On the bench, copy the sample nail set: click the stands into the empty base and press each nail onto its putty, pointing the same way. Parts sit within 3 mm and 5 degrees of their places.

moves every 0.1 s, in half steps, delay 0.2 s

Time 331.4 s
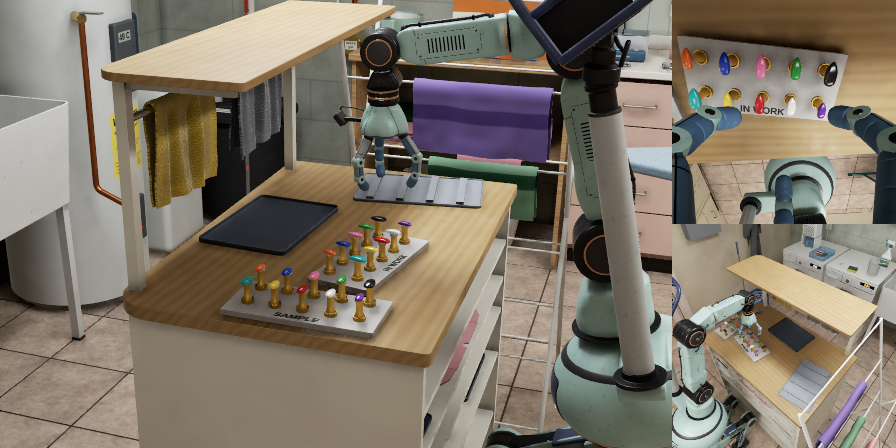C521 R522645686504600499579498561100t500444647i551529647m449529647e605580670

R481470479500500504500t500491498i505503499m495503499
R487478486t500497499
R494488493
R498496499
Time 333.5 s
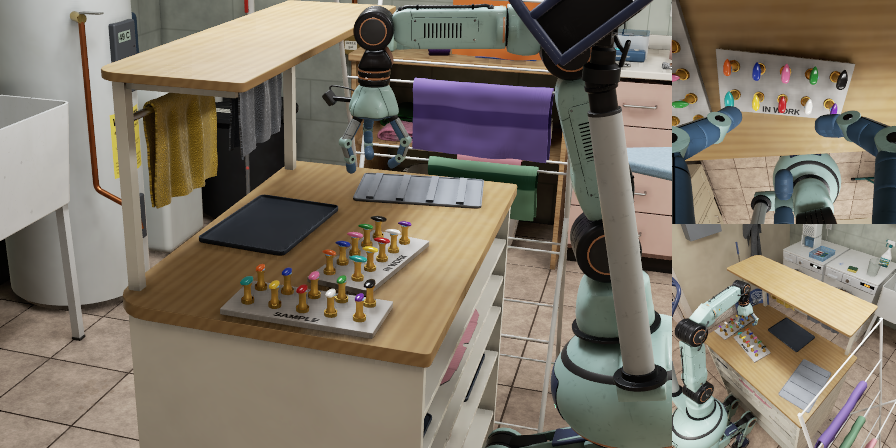C521 R517636680500600500579500561065t500451647i532518639m468518638e602580671

Rt500512487i492495498m508495498
Rt500511491i495497500m505497500
Rt500509495i496498500m504497500
Rt500507498i497499500
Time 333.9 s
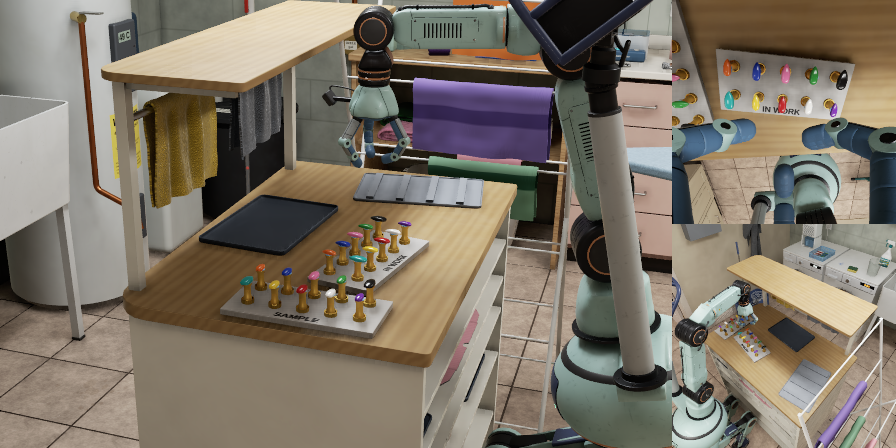C521 R517636680500600500579500561041t500465637i522513633m478513633e602580671

Rt500505500m502499500
Rt500505500
Rt500503500
Rt500503498i497498498m503499498
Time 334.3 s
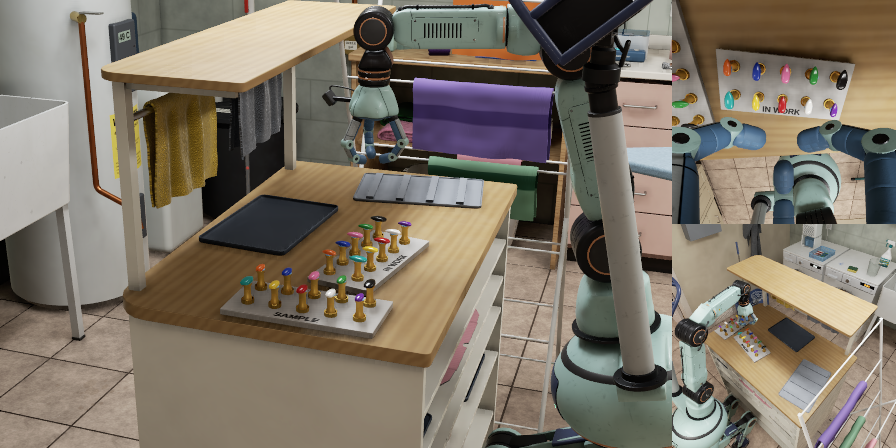C521 R517636680500600500579500561028t500475633i518511633m482510633e602580671

Rt500503500i500499500m501500500
Rt500502500i498498499m503498499
Rt500503499i496497498m504497498
Rt500501501i501501501m499501501
Rt500500501
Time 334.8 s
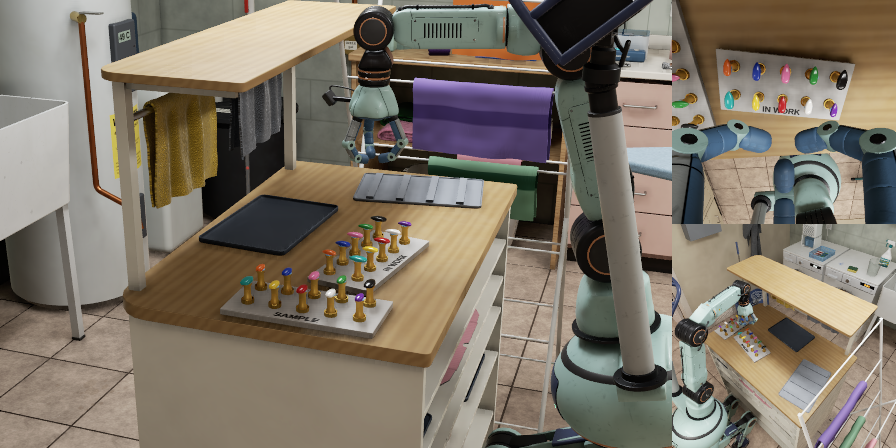C521 R517636680500600500579500561023t500479632i517509632m484509632e602580671

hold
R500504489499500497500t500501500i500500501m499500501
R502512470495502491500
R501532452493504486500
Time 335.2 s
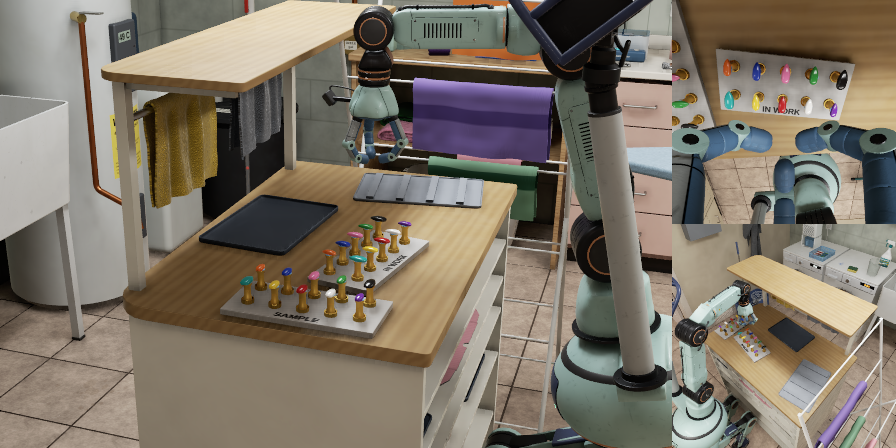C521 R517636680500600500579500561023t500480633i517510633m483510633e602580671

R500558444491504481500
R494580443489504480500
R485594450490504483500
R474594460492504483500
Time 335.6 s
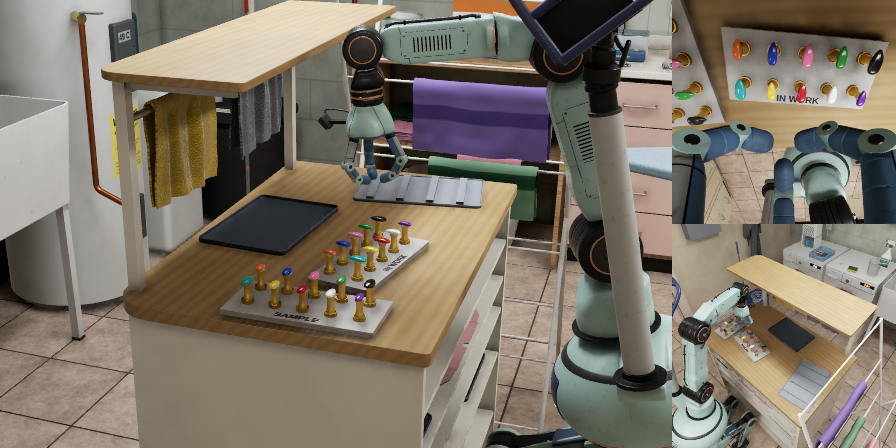C521 R517645670512599494580494559022t500481633i516509633m483509633e598582670

R462586473492504483500
R449566482490504483500
R439538491491504481500
R441516496492504483500
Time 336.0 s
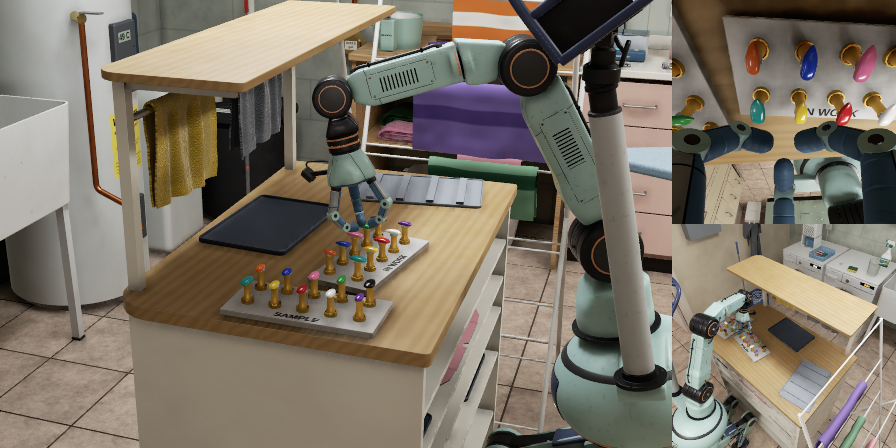C521 R511664661525596488581487558021t500481633i516509633m483509633e583588670

R454510500493504486500
R474506500
R489502500499500497500
hold
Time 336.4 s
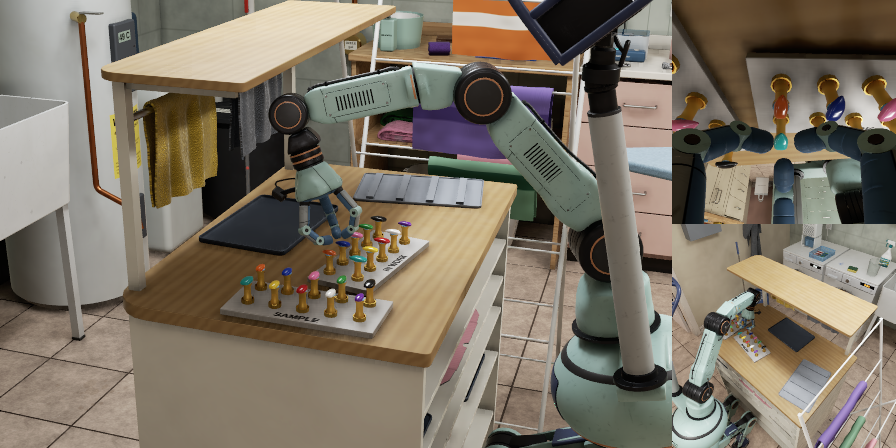C521 R500668660536592482580480556021t500481633i516509633m483509633e564600670

hold
R499512502
R497522501
R497524501
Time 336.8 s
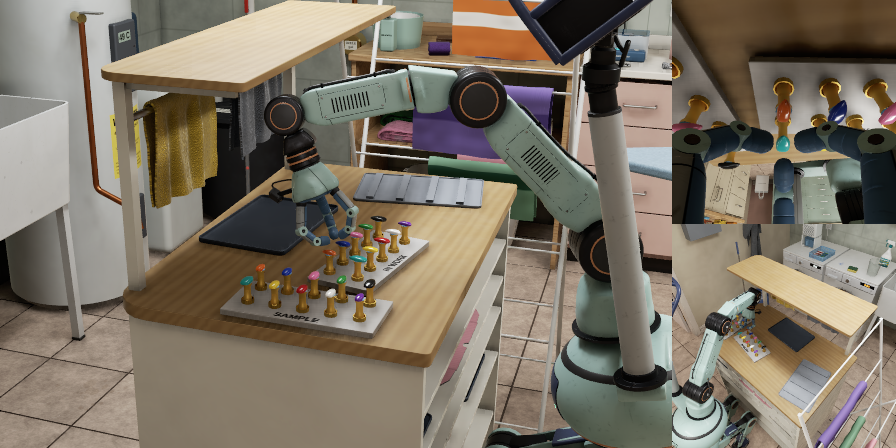C521 R499668660536591482580480557021t500481633i516509633m483509633e562602670

R500520500
R500516500
R500512500
hold
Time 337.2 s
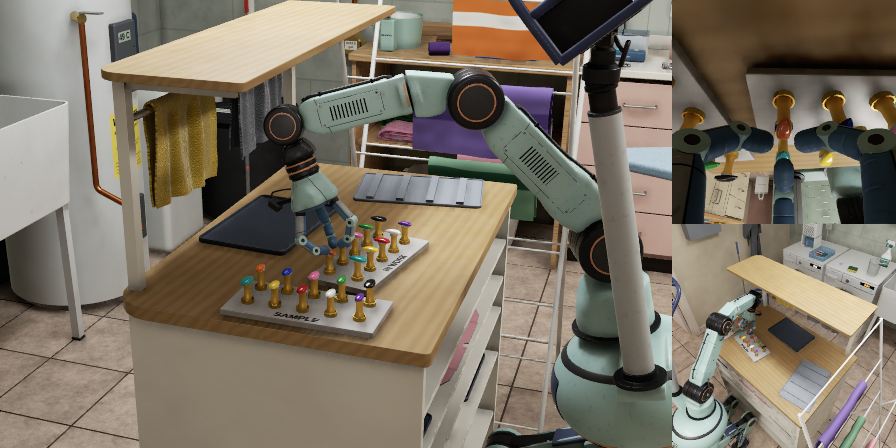C521 R499673660537591482580479557021t500481633i516509633m483509633e561603670

hold
R500500500
hold
Rt500505500i495497500m505497500
hold
Rt500505500m505497499
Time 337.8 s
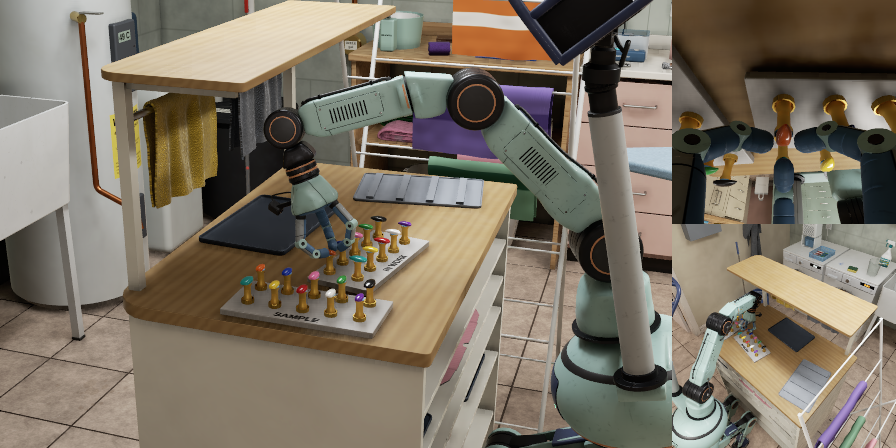C521 R499675660536591482580480557021t500481633i516509633m483509633e561603670

Rt500500499i498499499m501499499
Rt500502498i495497496m503499497
Rt500503497i493496495m504498497
Rm504498497
Rt500504497i495496496m503498498
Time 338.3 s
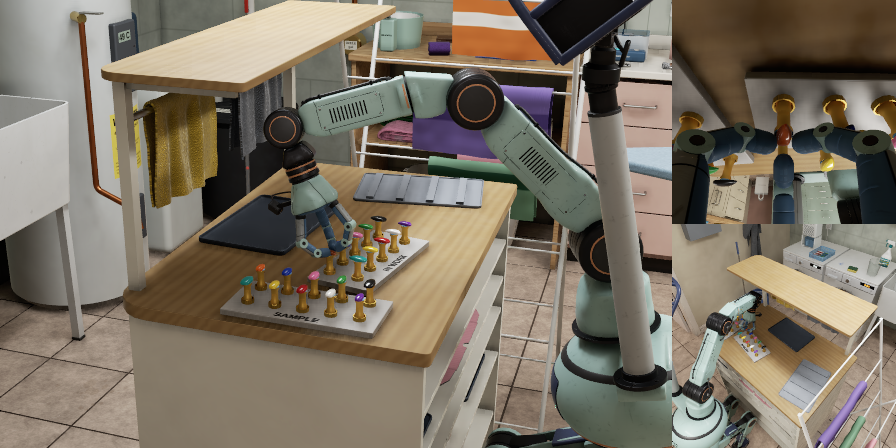C521 R499674661536591482580480557014t500484633i514508634m489506632e561603670

Rt500505498i496495497m502499499
hold
Ri499494498
hold
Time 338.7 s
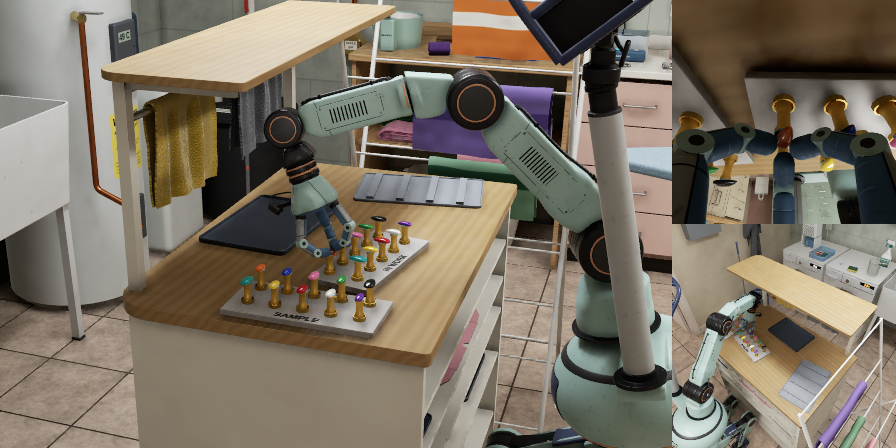C521 R499675660536591482580480557008t500485632i509509631m492504629e561603670

R500498500
R500496500
R500490500
R500484500
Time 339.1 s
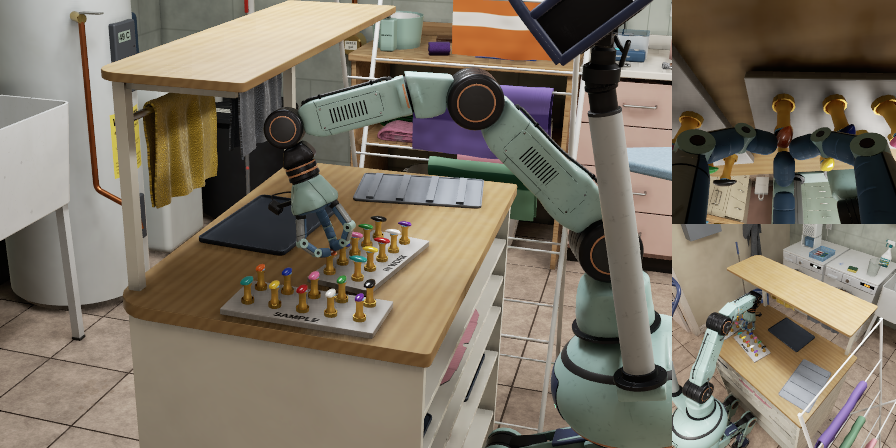C521 R499674660536591482580480557008t500485633i509509632m493504629e561603670

R500482500500498500500t500505496i500493498
R502482501500490500500
R503482499500484500500
R501488498500488500500
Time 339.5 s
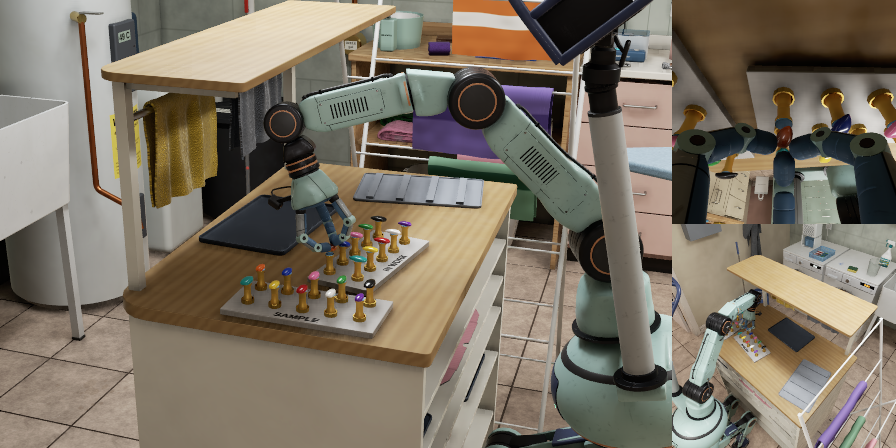C521 R499671661536591482580480557008t500485633i509509632m493504629e562603670

R500496500
hold
hold
R497512501
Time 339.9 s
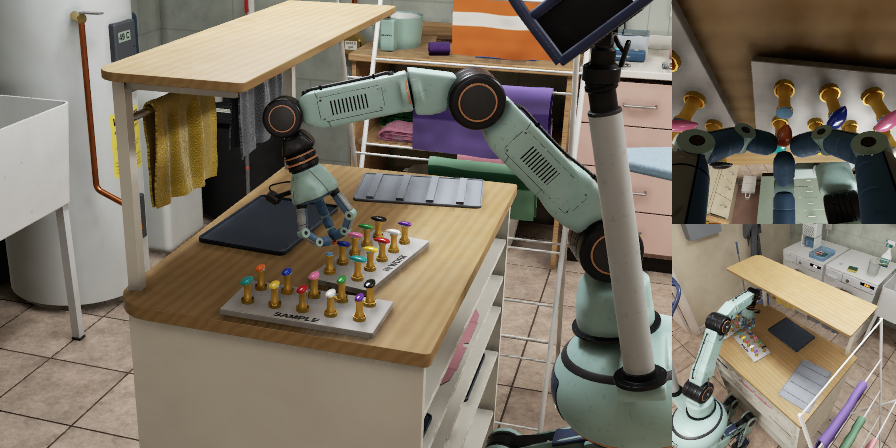C521 R499669660538591485575480563009t500485633i511508633m493504629e562603670

R496522500500498500500
R496522500
R497518501
R499514502
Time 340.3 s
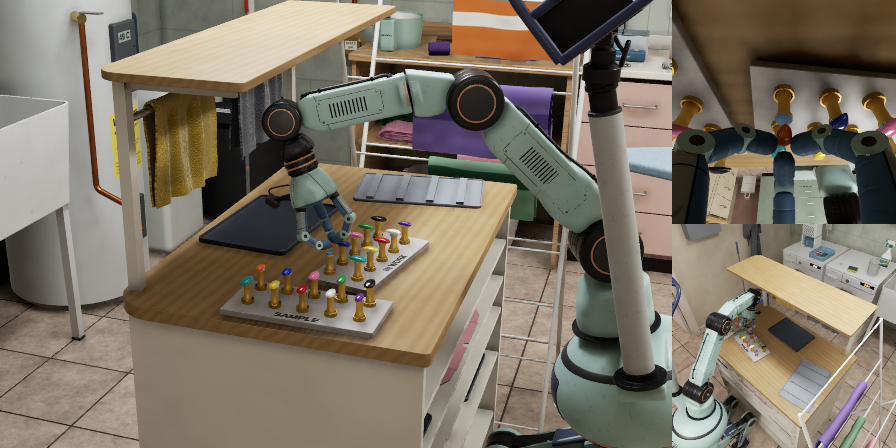C521 R498671661538591485575480564009t500485633i512508633m493504629e561604670

R500510500
R500508500
R500506500
hold
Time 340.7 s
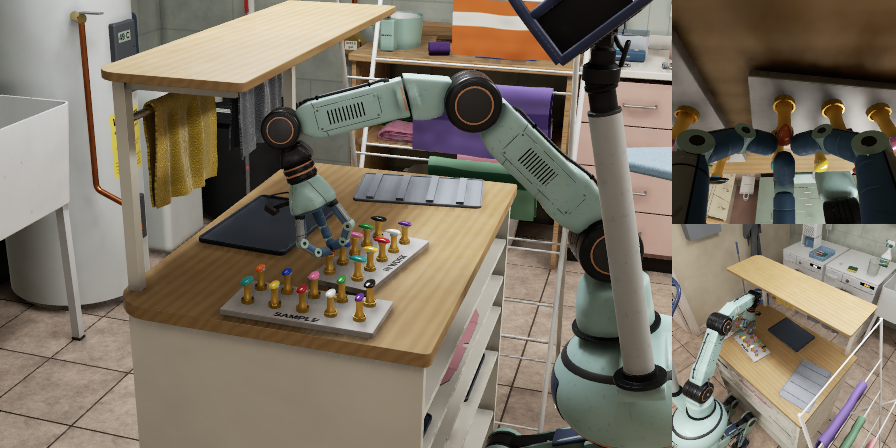C521 R498674661538591485574480564009t500485632i512508633m493504629e560604670

hold
R500504500t500502499i498496499
Rt500500501i499500500
Rt500497500i502501500m498501500
Rt500496500i503502500m497502500
Rm497502500
hold
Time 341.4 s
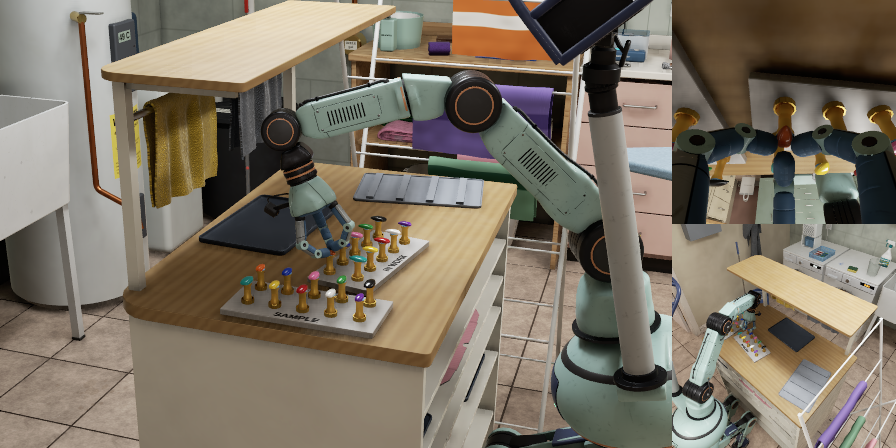C521 R498675661537592485574480564009t500485632i512509633m493504629e560604670

Ri503501501
hold
R500498500i504501501
R500490500t500501500
R500482500i502500501m498501501
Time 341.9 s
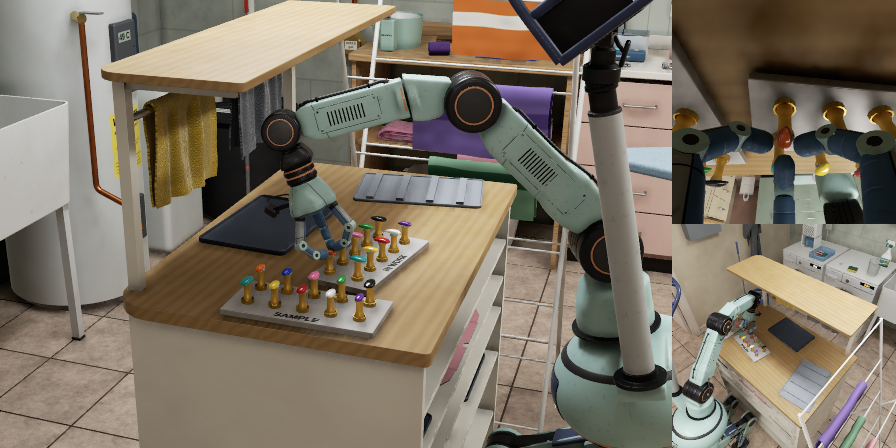C521 R498675661538591485574480564016t500481632i514510632m490506629e560604670

R500478500i500499500m496502502
R500482500
Rm496502502
R500498500
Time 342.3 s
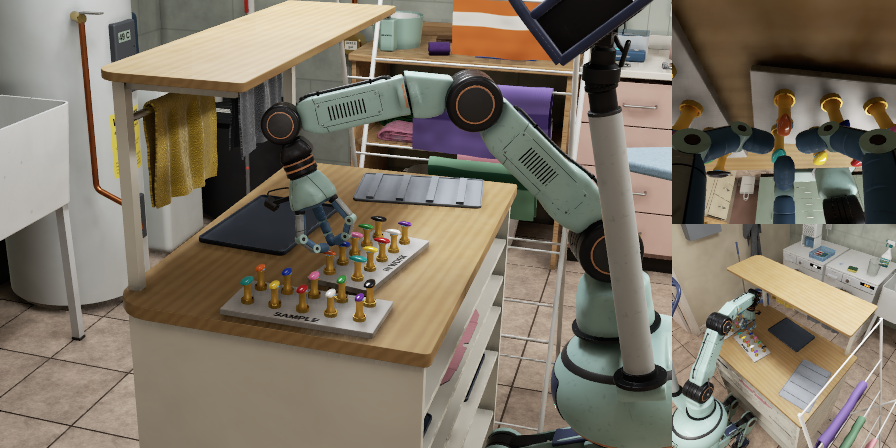C521 R498672661538591485574480564018t500482632i516510633m489507630e560604670

hold
Rm499501501
R499500502505500509500t500505500i496497500m503498501
R497502501511498524500
R497500501515498535500i496497500m504498500
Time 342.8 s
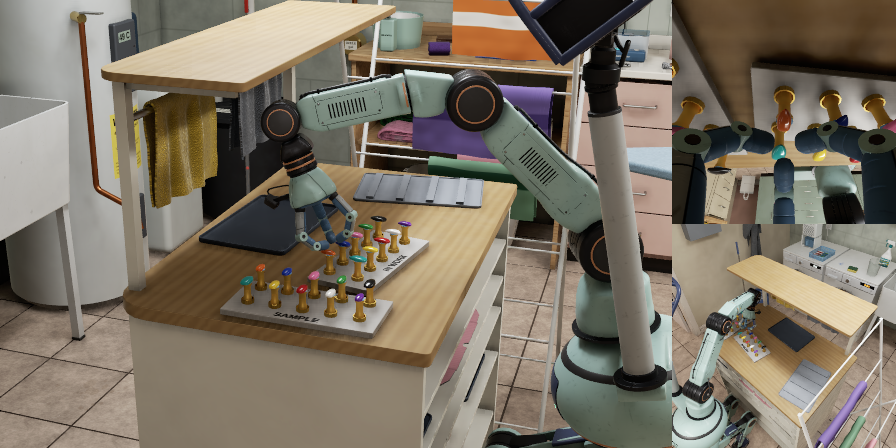C521 R498671661538591485574480564020t500482632i516510633m485509632e561604670

R497500501516500538500t500504500i496497500m504498500
R497506501513500530500t500500499i498499499m502499499
R497512501t500502498i496498497m504497497
R497516501503500503500t500500499i499500499m501499499
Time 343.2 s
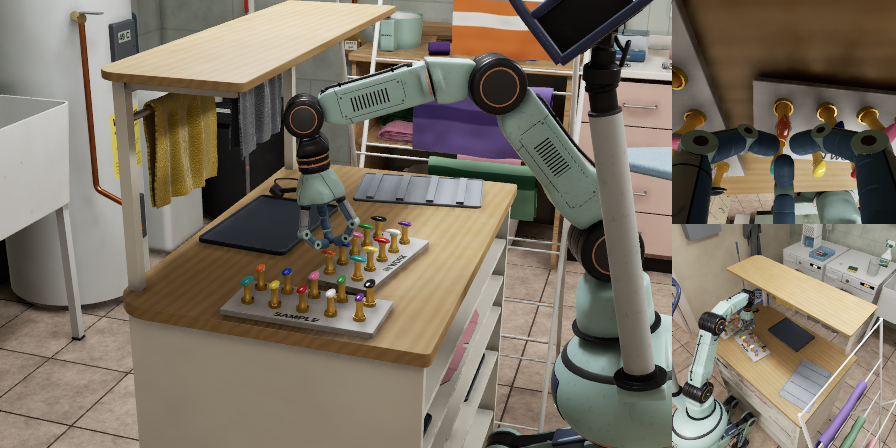C521 R497671661516598495577490563010t500487632i512507633m489507632e572595668

R499514502t500502499i496498498m503498498
R503510499t500504499i495497498m505498498
R500510500i494497497m505497497
R500508500t500500502i501501502m499501502
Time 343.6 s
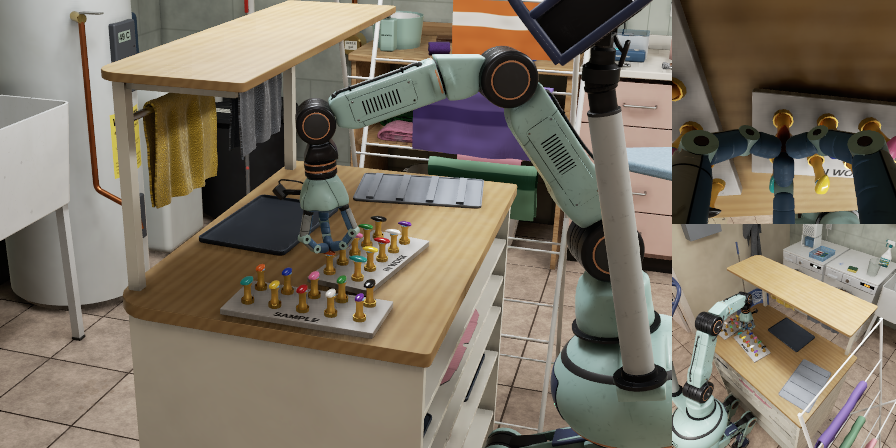C521 R496674662510599498578493562005t500489631i509505631m491505631e574593668

R500510500t500499502i500500501m500500501
Rt500500501i498498500m503499499
Rt500501500i496497498m505498497
Rm504498498
Ri497498499
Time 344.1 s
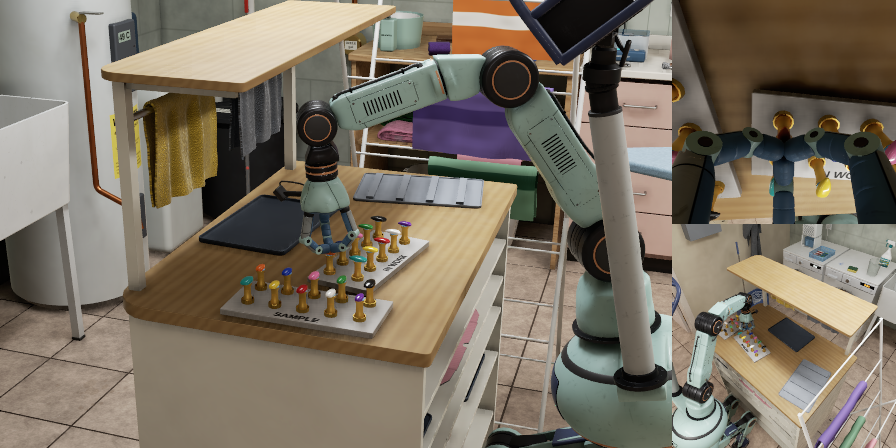C521 R496675662509600498578494562001t500492630i507504630m493504631e574593668

hold
R500506500t500500501i498498500m502499499
R500498500t500498502i502500501m499501501
R500490500t500495503i505502503m495503502
R500480500t500494502i506504502m494504502
R505470504501500503500i505503502
R514462513501500507500
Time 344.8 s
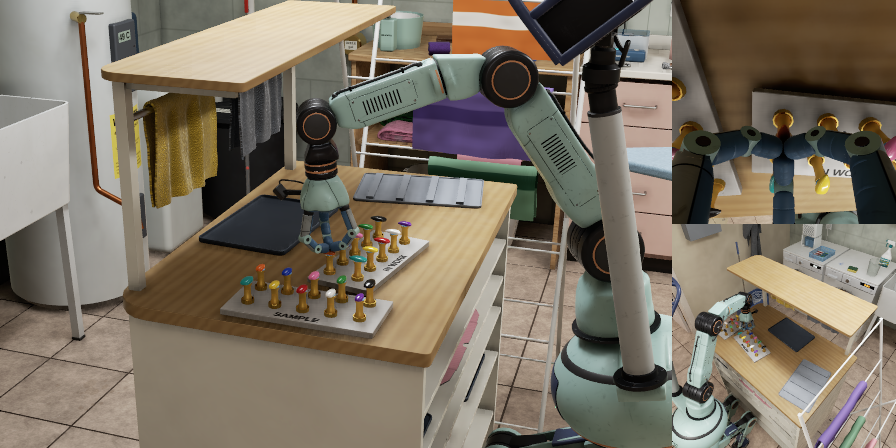C521 R496674662510599498578493562005t500488632i509505631m491505631e574593668

R518466514500500509500
hold
R502496501
R498500499
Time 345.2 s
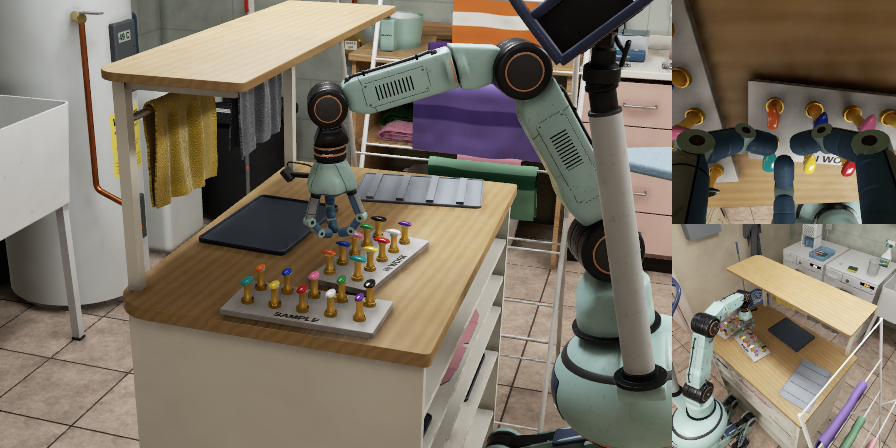C521 R499667664505600499578497562013t500485632i512507633m487507633e580589669

hold
R509482508501500503500t500488501i511506500m490506500
R527452527500500504500t500481504i521512508m479512508
R542430538500500504500t500476511i526515512m474515512
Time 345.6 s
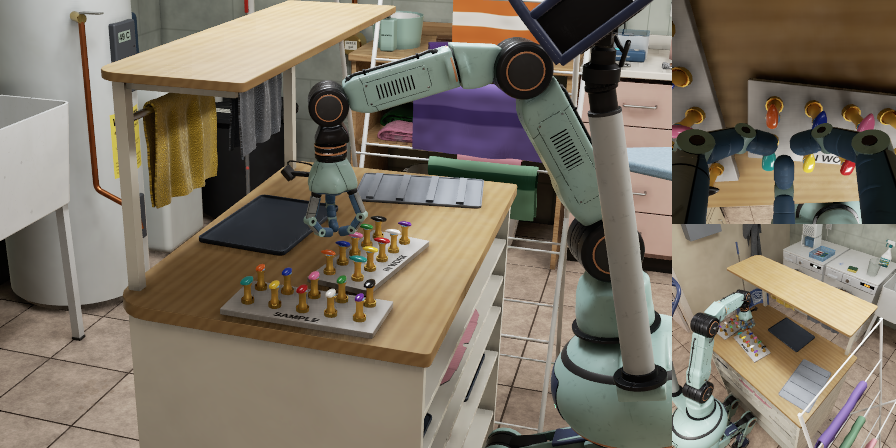C521 R499667664505600499578497562014t500485632i513507633m487507633e581589669

R544424539501500503500t500464513i533519512m466519512
R539428536501500503500t500463510i531518507m469518507
R537434536t500463505i532518503m469518503
R536440533502500501500t500475500
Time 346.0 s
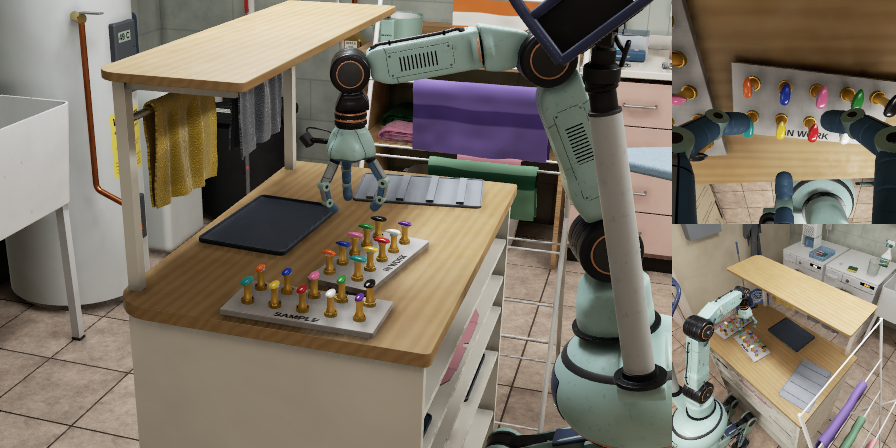C521 R507651672501600499578500562085t500451645i544525646m456526646e592584670

R529450528t500485499i512507499m488507499
R524462521
R517472516500500500500t500497499
R510482511
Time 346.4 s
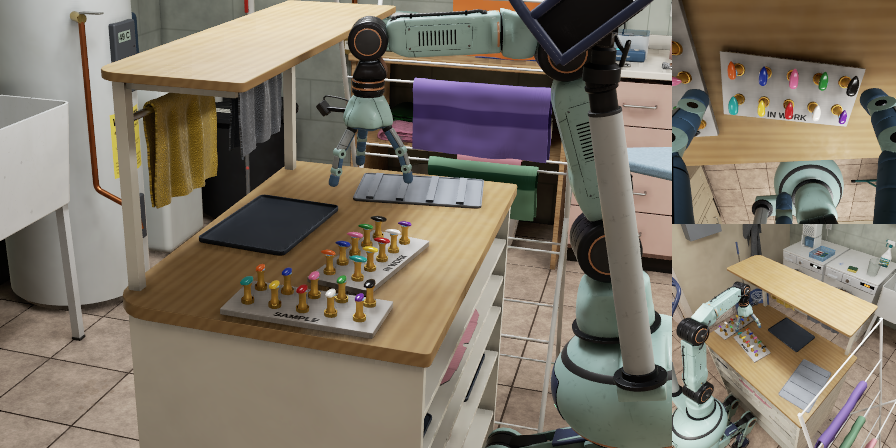C521 R515639679500600500578500562142t500419647i570540647m430540647e600581671

Rt500501500
Rt500501500
hold
hold
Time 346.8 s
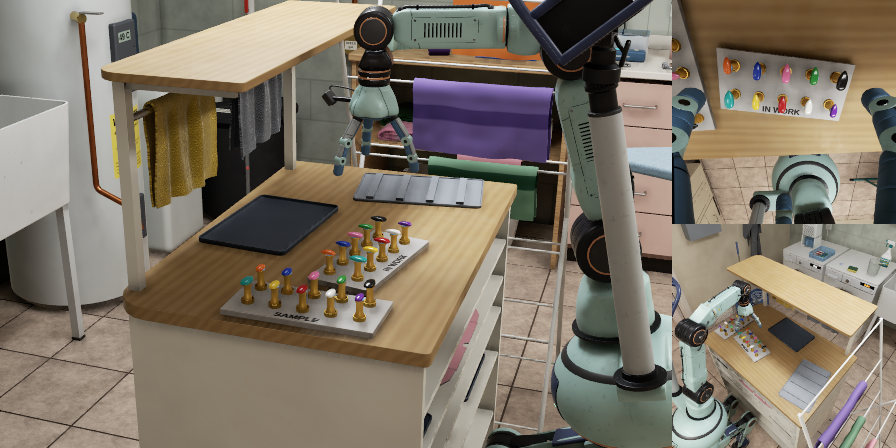C521 R517636681500600500578500562142t500418646i571541647m429541647e602580671

hold
hold
hold
hold
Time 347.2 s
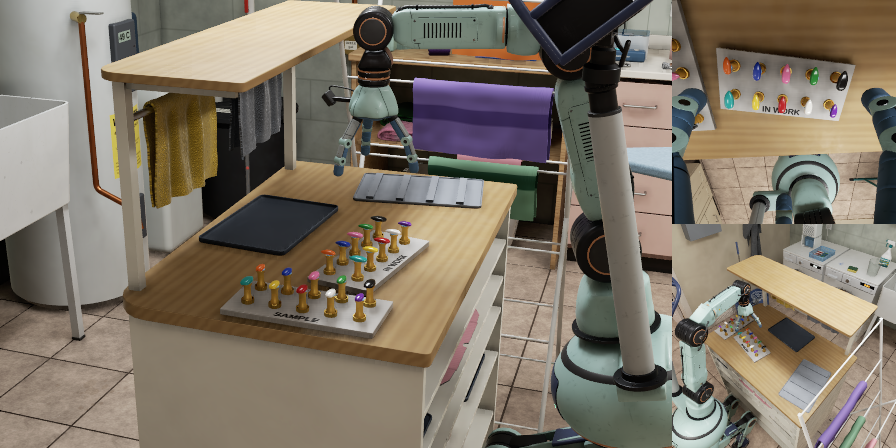C521 R516636680500600500578500562142t500419647i571541647m429541647e602581671

hold
hold
hold
hold
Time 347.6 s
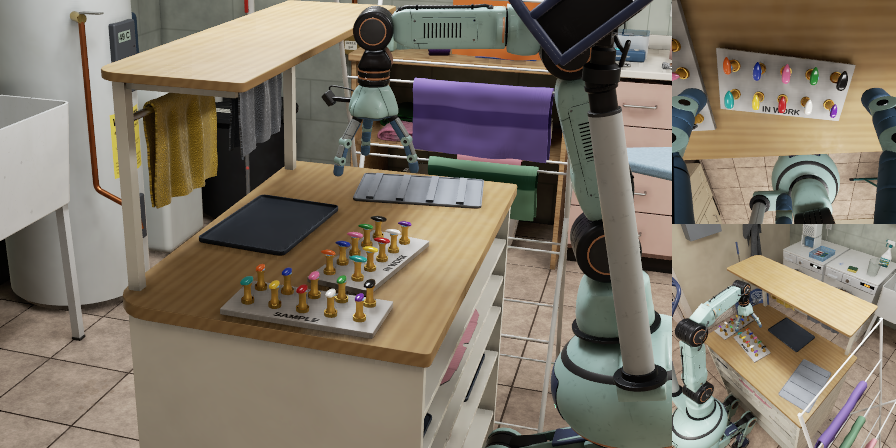C521 R516636680500600500578500562142t500419646i571541647m429541647e602581671

done
